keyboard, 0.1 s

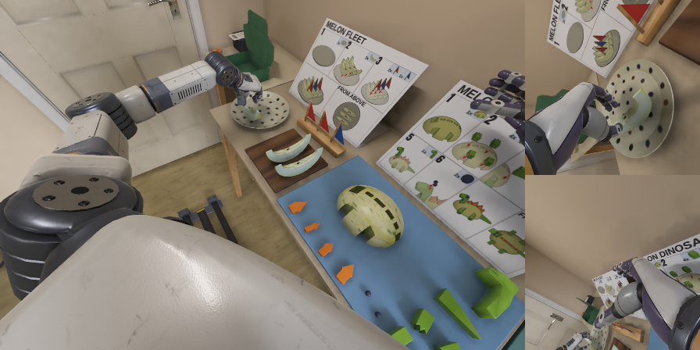R 409 209 323, -65 4 76, 76 -3 65, 96, tips 15 -12 123, 21 106 124, 4 106 125, -13 107 122, -28 104 102. L -50 482 680, -13 93 34, -87 6 -50, 32, tips 15 -23 124, 24 -70 125, 6 -71 125, -10 -41 65, -21 -39 59. Base. Camera 558, 0 83 56, 100 0 0

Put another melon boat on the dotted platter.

L> d6 r7 s9 e4
